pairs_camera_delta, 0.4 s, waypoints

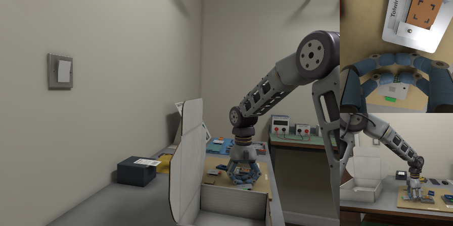R 269 260 951, 3 99 14, 100 -2 -3, 0, tips 18 -8 130, 18 5 130, -18 12 131, -18 -12 131. Camera 360, 2 -99 -10

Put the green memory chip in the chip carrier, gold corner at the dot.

position x=+2 y=-22 z=+2 rotation rx=+1.9 ry=+0.6 rz=-0.1 grip=+1 thumb thumb_x=+0 thumb_y=+2 thumb_z=-1 index index_x=+0 index_y=-4 index_z=-2 middle middle_x=+0 middle_y=-4 middle_z=-2 ring ring_x=+0 ring_y=+4 ring_z=-2
